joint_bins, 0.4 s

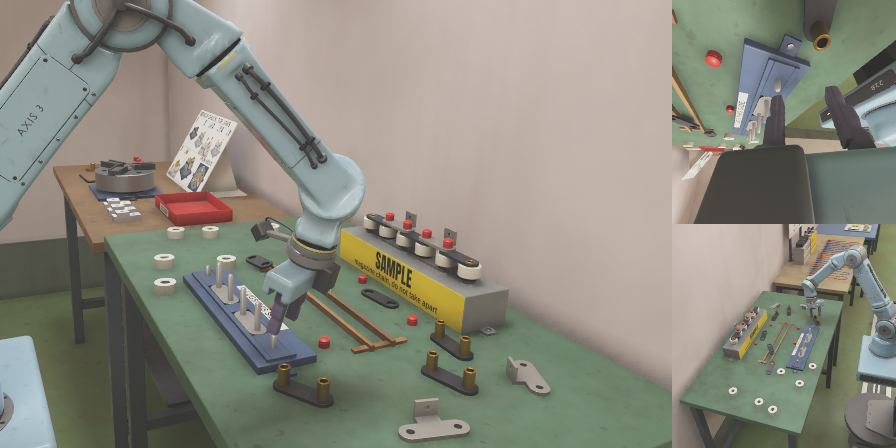R joints 21 31 8 107 -9 64 18, 498 -87 90, -15 23 -96, -82 -57 0, 41. Torso joints 529. Base. Camera 133 -800 454, 50 82 -28, 86 -50 5

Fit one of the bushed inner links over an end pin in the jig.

121 125 106 147 127 65 161 145 128 128 128 128
